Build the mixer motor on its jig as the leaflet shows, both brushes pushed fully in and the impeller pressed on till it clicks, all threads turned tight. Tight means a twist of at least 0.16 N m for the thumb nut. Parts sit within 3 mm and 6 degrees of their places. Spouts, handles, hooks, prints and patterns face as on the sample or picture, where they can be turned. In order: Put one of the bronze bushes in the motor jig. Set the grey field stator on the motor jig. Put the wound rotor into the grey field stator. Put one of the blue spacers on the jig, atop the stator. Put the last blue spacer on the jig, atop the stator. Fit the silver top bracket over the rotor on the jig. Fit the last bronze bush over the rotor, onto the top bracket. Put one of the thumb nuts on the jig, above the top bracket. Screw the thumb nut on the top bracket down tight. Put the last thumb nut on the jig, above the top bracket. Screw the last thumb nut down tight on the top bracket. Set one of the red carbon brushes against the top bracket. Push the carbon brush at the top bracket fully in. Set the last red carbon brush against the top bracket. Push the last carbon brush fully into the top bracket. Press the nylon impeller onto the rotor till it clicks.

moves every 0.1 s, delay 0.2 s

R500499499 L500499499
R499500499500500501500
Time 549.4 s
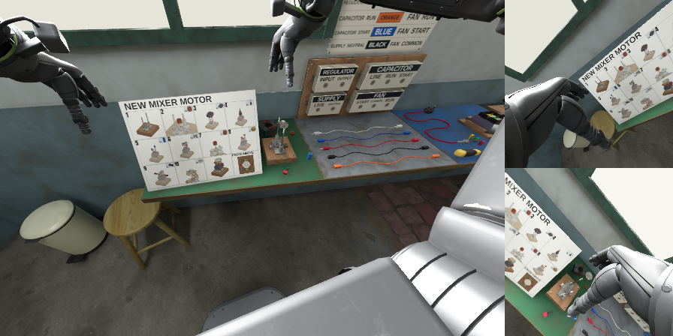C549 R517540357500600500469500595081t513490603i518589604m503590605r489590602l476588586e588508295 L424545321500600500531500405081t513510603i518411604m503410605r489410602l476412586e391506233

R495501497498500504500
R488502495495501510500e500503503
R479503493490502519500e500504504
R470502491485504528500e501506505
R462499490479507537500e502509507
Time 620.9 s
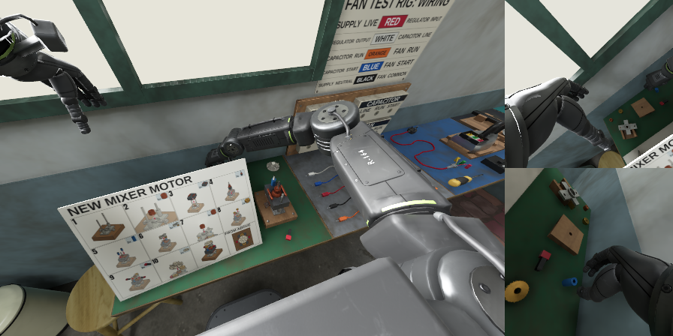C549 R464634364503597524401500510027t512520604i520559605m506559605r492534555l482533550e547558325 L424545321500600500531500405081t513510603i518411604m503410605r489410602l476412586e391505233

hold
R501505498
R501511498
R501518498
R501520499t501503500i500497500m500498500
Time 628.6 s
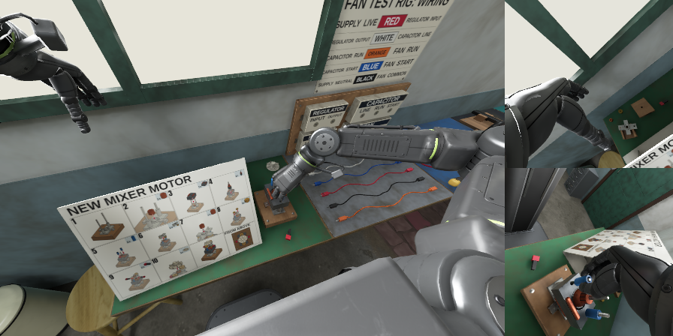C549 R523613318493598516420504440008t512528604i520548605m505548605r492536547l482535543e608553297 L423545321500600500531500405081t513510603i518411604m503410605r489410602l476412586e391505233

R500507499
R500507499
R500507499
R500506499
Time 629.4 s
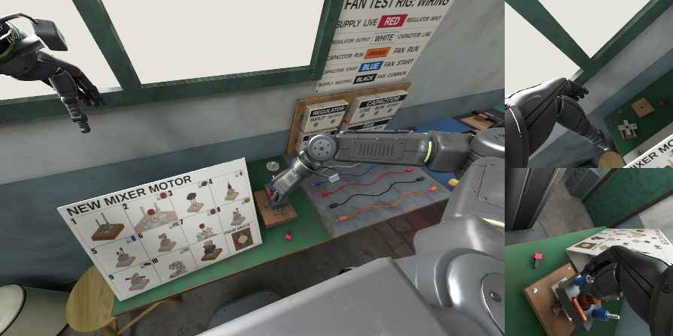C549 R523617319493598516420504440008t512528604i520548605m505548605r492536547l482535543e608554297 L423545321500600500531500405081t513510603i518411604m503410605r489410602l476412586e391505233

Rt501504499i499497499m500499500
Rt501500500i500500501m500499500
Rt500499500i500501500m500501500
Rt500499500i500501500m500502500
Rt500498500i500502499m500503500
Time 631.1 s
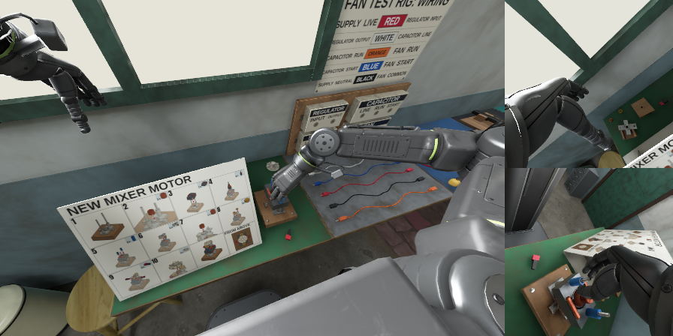C549 R523610319493598516420504440022t512522605i520557606m505556605r492534555l482533548e609552296 L423545321500600500531500405081t513510603i518411604m503410605r489410602l476412586e391505233

R497458507498513500500
R496463512497519500500
R494468518497522500500e496488503
R493471522497524500500e496487504
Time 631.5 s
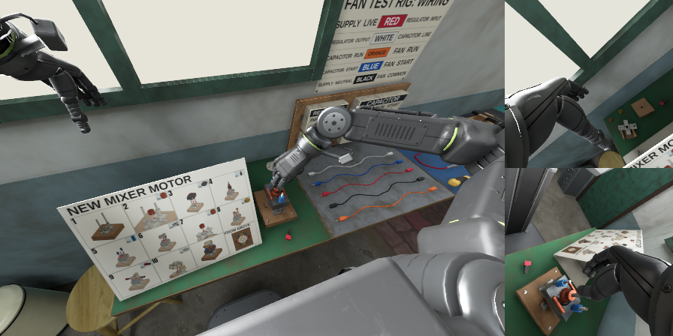C549 R523596321494599515414503450022t512522605i520557606m505556605r492534555l482533550e610550295 L423545321500600500531500405081t513510603i518411604m503410605r489410602l476412586e391505233

R492473525497524500500
R491473527498524500500
R490474527498524500500
R490474528498524500500
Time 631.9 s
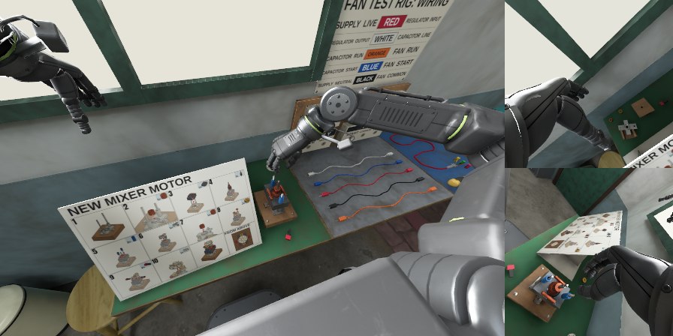C549 R520588329499599513403502474022t512522605i520557606m505556605r492534555l482533550e608546297 L423545321500600500531500405081t513510603i518411604m503410605r489410602l476412586e391505233

R490475529498524500500
R491478527498522500500
R492482523498518501500
R495488516499513501500
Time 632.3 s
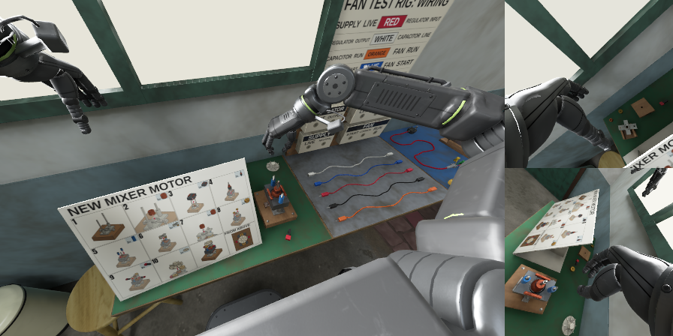C549 R517580338502600509400502501022t512522605i520557606m505556605r492534555l482533550e604542300 L423545321500600500531500405081t513510603i518411604m503410605r489410602l476412586e391505233

R497493508
hold
hold
hold
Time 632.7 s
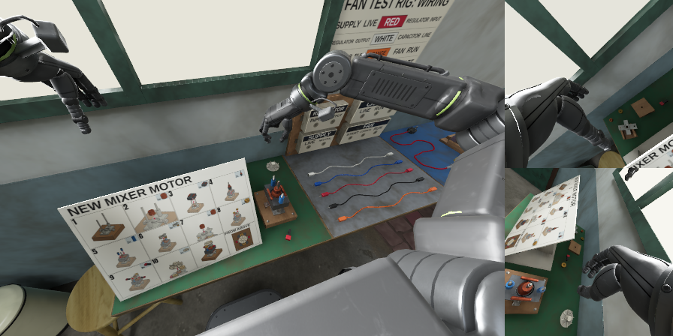C549 R516577342502600508401501512022t512522605i520557606m505556605r492534555l482533550e602541302 L424545321500600500531500405081t513510603i518411604m503410605r489410602l476412586e391505233

hold
B500499503
B499495510
B498490521
B498484533
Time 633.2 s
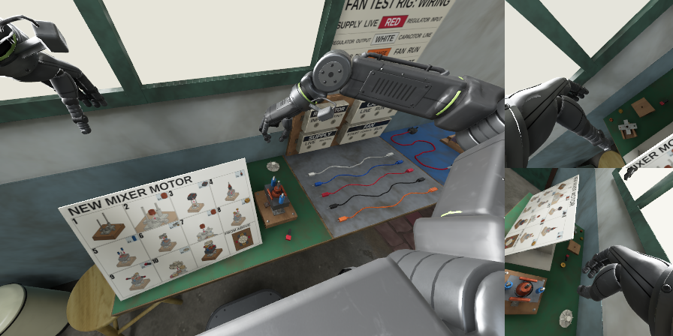C549 R516577342502600508401501512022t512522605i520557606m505556605r492534555l482533550e603541301 L424545321500600500531500405081t513510603i518411604m503410605r489410602l476412586e391505234

B498479544
B497475553
B497472560
B497469567
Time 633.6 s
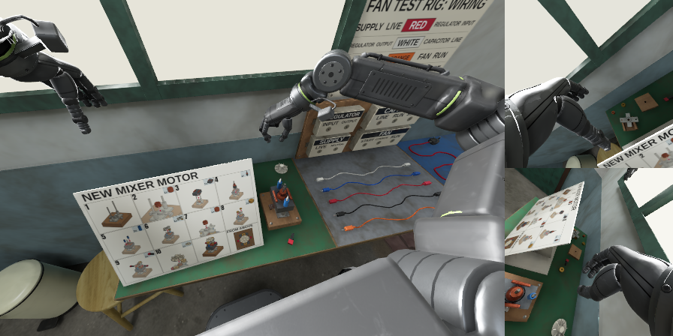C549 R516577342502600508401501512022t512522605i520557606m505556605r492534555l482533550e602541302 L424545321500600500531500405081t513510603i518411604m503410605r489410602l476412586e391505233

B497466572
B496464576
B496464578
B497464578
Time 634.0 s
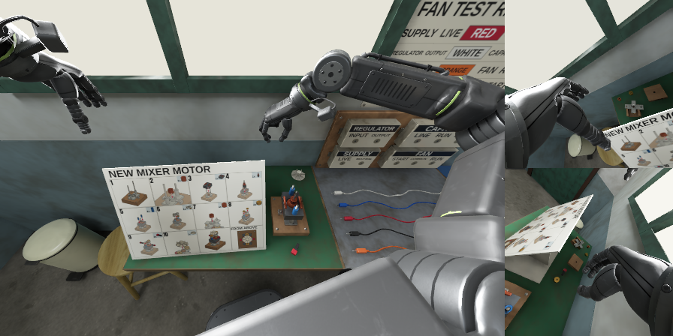C549 R516577342502600508401501512022t512522605i520557606m505556605r492534555l482533550e602541302 L424545321500600500531500405081t513510603i518411604m503410605r489410602l476412586e391506233

B497464576
B497466572
B497469567
B497472560
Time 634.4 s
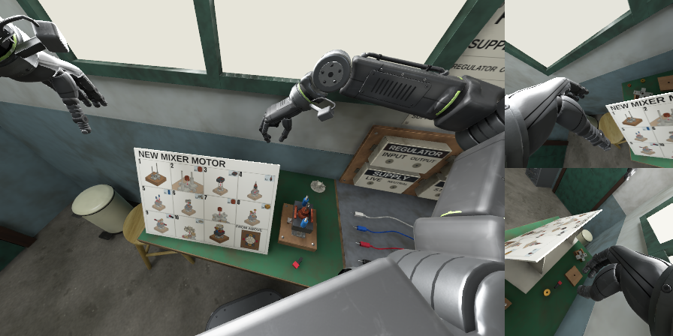C549 R516577342502600508401501512022t512522605i520557606m505556605r492534555l482533550e602541302 L423545321500600500531500405081t513510603i518411604m503410605r489410602l476412586e391506234

B497475552
B497480543
B498485533
B499490522
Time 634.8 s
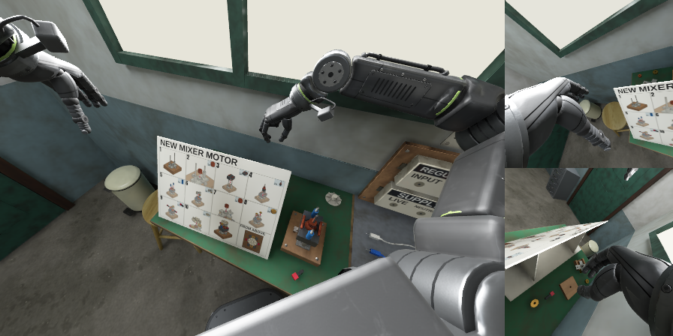C549 R516577342502600508401501512022t512522605i520557606m505556605r492534555l482533550e602541302 L423545321500600500531500405081t513510603i518411604m503410605r489410602l476412586e391506233

B499495511
hold
hold
hold
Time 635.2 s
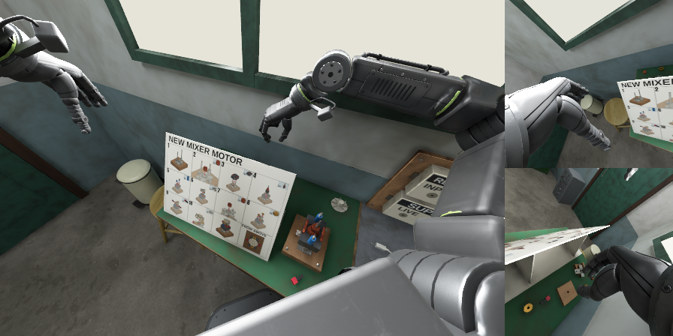C549 R516577342502600508401501512022t512522605i520557606m505556605r492534555l482533550e602541301 L423545321500600500531500405081t513510603i518411604m503410605r489410602l476412586e391506233

hold
hold
hold
Rt500495501i499506501m500496497
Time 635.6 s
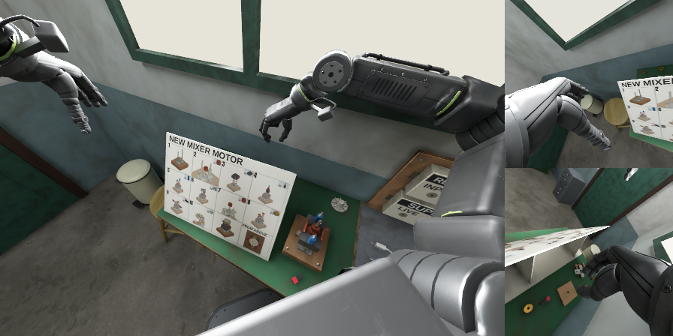C549 R516577342502600508401501512022t512522605i520557606m505556605r492534555l482533550e602541302 L424545321500600500531500405081t513510603i518411604m503410605r489410602l476412586e391505233

Rt500484502i498518502m499486486
Rt500474500i497527500m499480470
Rt500473498i495525497m500485467
Ri494515496m501496476
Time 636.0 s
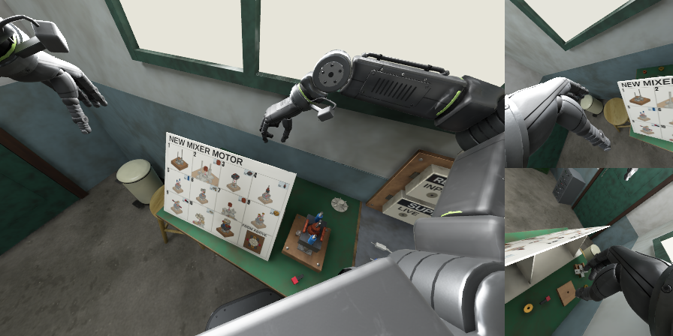C549 R516577342502600508401501512038t512508607i518574608m504542590r492534555l482533550e602541302 L424545321500600500531500405081t513510603i518411604m503410605r489410602l476412586e391505233

Ri496506498m501499489
Rm501499495
Rm500500496
R498500500500501500500t500507501i500497501
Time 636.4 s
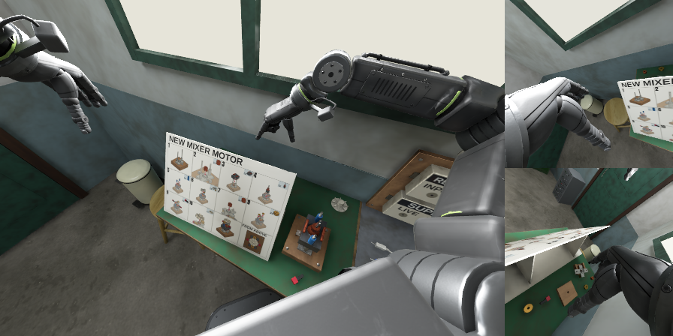C549 R516577342502600508401501512060t512490603i513589604m505536565r492534555l482533550e602541302 L424545321500600500531500405081t513510603i518411604m503410605r489410602l476412586e391505233

R494502502500503499500t500513501i500491501
R486506507499506497500t500515501i500489501
R475512515498511495500t500512500i500488500
R464518522497516493500t500512500i500488500
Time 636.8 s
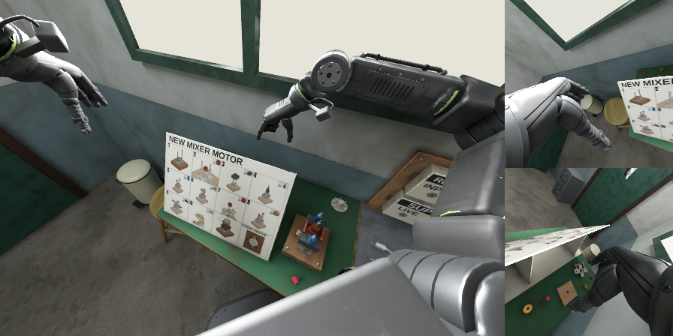C549 R514578343503600508401502515044t513502605i513580605m505537562r492534555l482533550e600540303 L423545321500600500531500405081t513510603i518411604m503410605r489410602l476412586e391505233

R455524528496520493500t500508500i500487500
R449527531496522493500t500507500i500488500e440489534
R447531532496522495500t500503500i500495500e435494532
R449534533497522497500t500502500i500497500e437500527
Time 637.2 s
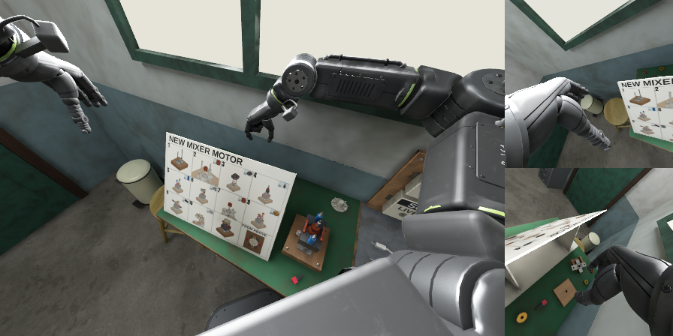C549 R502585352512599501407511534026t512513605i513565605m505537562r492534555l482533550e586537313 L424545321500600500531500405081t513510603i518411604m503410605r489410602l476412586e391505233

R454539535498522499500t500503500e440509523
R460544536500521501500t500502500i500496500l500500499e445517519
R466548537501520503500t501500500i499500500e451523515
R471552536502518505500t500502500i500498500e456529512
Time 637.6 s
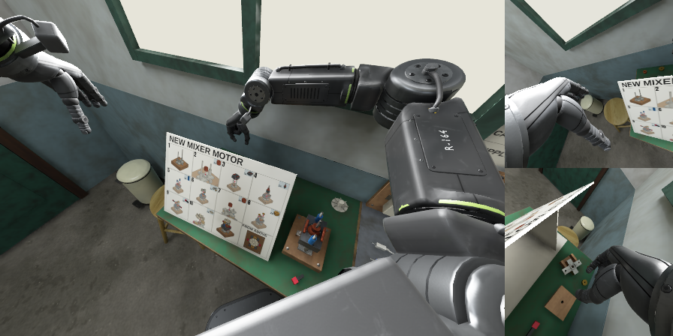C549 R487597363515599493418516555021t512516605i513562605m505537562r492534555l482533550e566538321 L424545321500600500531500405081t513510603i518411604m503410605r489410602l476412586e391505233

R476556534504517506500t500501500i500501500e461533509
R481559529505516507500l500500501e468536506
R487560521507515508500e477533503
R492555513507513508500
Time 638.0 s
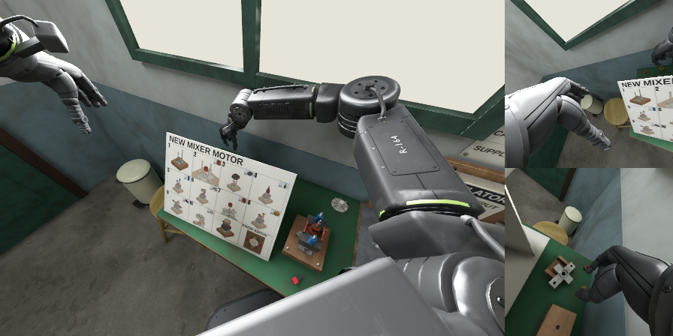C549 R478615374508599493430511570020t513517605i513562605m505537562r492534555l482533550e553548325 L424545321500600500531500405081t513510603i518411604m503410605r489410602l476412586e391505233

R496544506506509506500
R499530502504505504500
R500517500
hold
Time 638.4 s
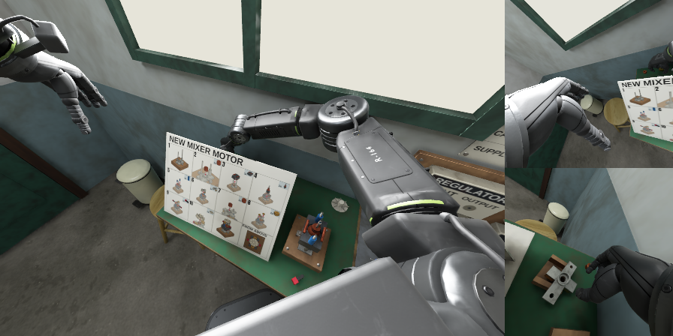C549 R475630378501600498438502578020t513517605i513562605m505537562r492534555l482533550e549556325 L424545321500600500531500405081t513510603i518411604m503410605r489410602l476412586e391505233

hold
hold
hold
hold
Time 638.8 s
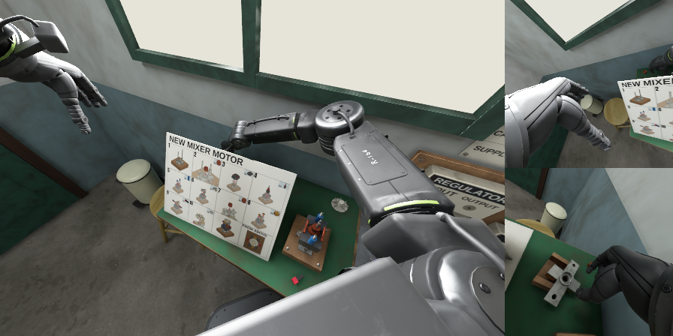C549 R475632378500600499439501579020t513517605i513562605m505537562r492534555l482533550e549558325 L424545321500600500531500405081t513510603i518411604m503410605r489410602l476412586e391505233

hold
hold
R502499499
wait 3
R501505498
R502512498501499500500
R502519497
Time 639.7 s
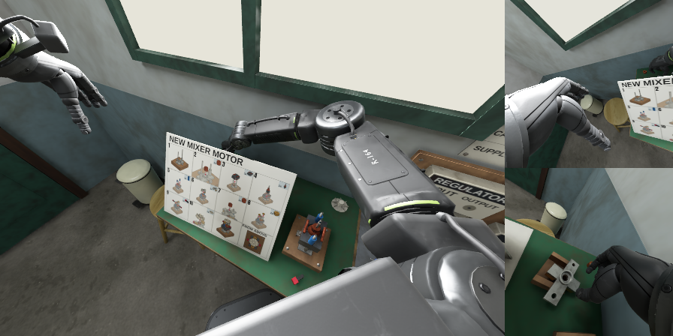C549 R475633378500600499439500579020t513517605i513562605m505537562r492534555l482533550e549558325 L424545321500600500531500405081t513510603i518411604m503410605r489410602l476412586e391505233

R502522498t500503500i500498500
R501520498t500505500i500495500
R501516499t500505500
Rt500505500i500495500
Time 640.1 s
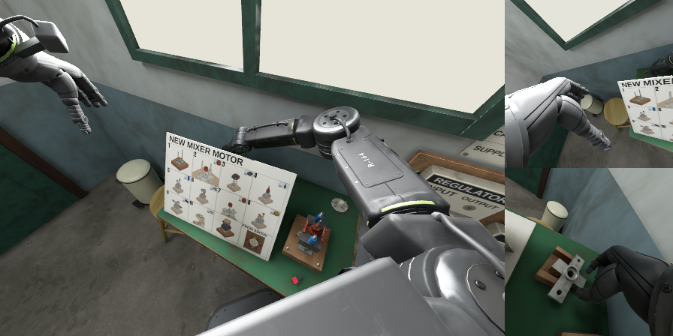C549 R476639378500600500438500578017t513519605i513560605m505537562r492534555l482533550e548562325 L424545321500600500531500405081t513510603i518411604m503410605r489410602l476412586e391505233

Rt500504500i500495500
Rt500504500i500495500
Rt500500499i500499500
Rt501507498i501493498m500500499r500500499l500500499
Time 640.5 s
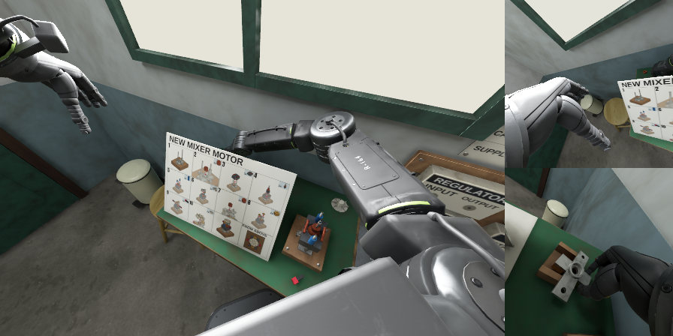C549 R476642378500600500438500578010t513523605i513556606m505537562r492534555l482533550e547563325 L424545321500600500531500405081t513510603i518411604m503410605r489410602l476412586e391505233

Rt501514496i502487496m500500497r500500497l500500498
Rt501518495i502483494
Rm500500497l501500498
Rt502517494i503483494m500500497r500500498l501500498
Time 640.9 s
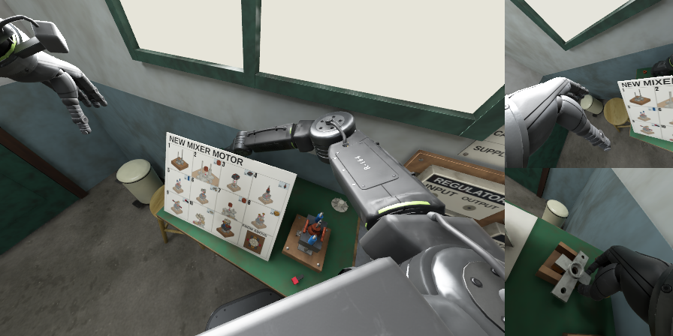C549 R476642378500600500438500578008t513525604i513554605m505537560r492534553l482533549e547564325 L424545321500600500531500405081t513510603i518411604m503410605r489410602l476412586e391505233

Rr500500498
Rm500500497r500500498l500500498
hold
R499499499i501482494m500500498r500500498l500500498
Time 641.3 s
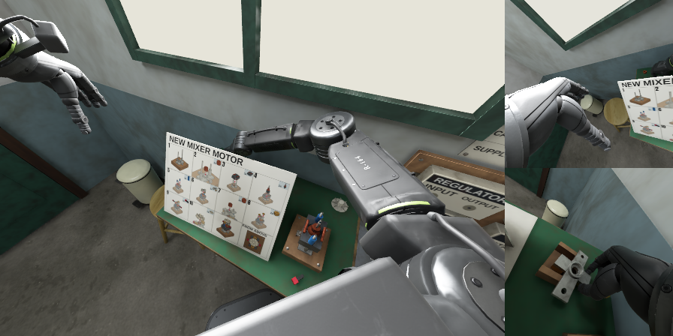C549 R476642378500600500438500578008t513526604i514555605m505537557r492534551l483533547e547564325 L424545321500600500531500405081t513510603i518411604m503410605r489410602l476412586e391505233

R497499500500501500500m500500498r500500498
R496499501500502500500
R495499502m500501498r499501498l500501498
R496499502500502500500
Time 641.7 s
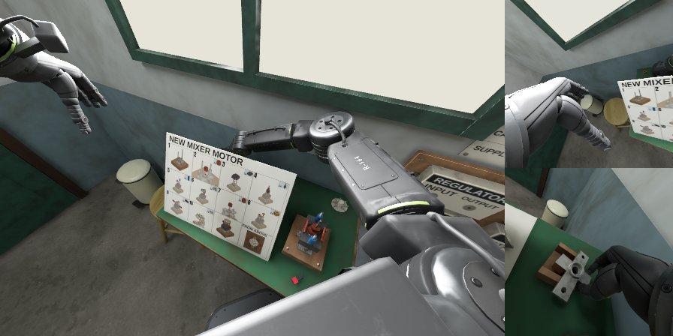C549 R475642379500600500439500579008t513525604i513554605m505537554r492534549l482533545e546564325 L424545321500600500531500405081t513510603i518411604m503410605r489410602l476412586e391505233

R497499501
hold
hold
Rr500501500l500501499
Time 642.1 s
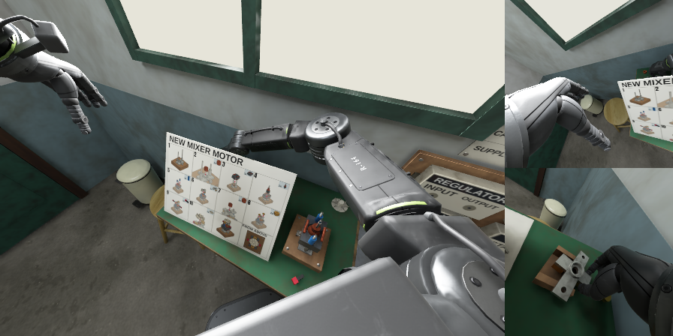C549 R474642379500600500440500580008t513525604i513554605m505538553r491535547l482534543e545564324 L424545321500600500531500405081t513510603i518411604m503410605r489410602l476412586e391505233

hold
R501499499500499500500
R501499500500494500500
R500499501500487500500
R499499502500481501500
R499499502501478501500
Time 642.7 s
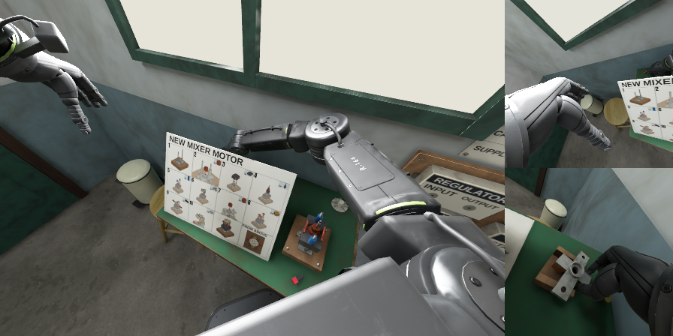C549 R473642379500600500437500578008t513525604i513554605m505538553r491535547l482535542e545565324 L424545321500600500531500405081t513510603i518411604m503410605r489410602l476412586e391505233

R499499502501478501500
R499499501501479500500
R500499501500485500500
hold
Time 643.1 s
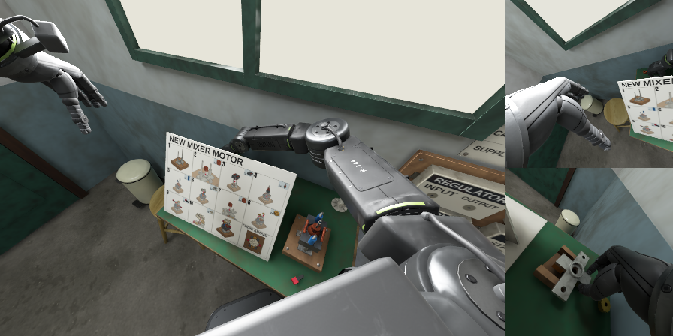C549 R473642380500600500421500561008t513525604i513554605m505538553r491535547l482535542e545569324 L424545321500600500531500405081t513510603i518411604m503410605r489410602l476412586e391505233

hold
R500499498
Rt500516495r500501499
hold
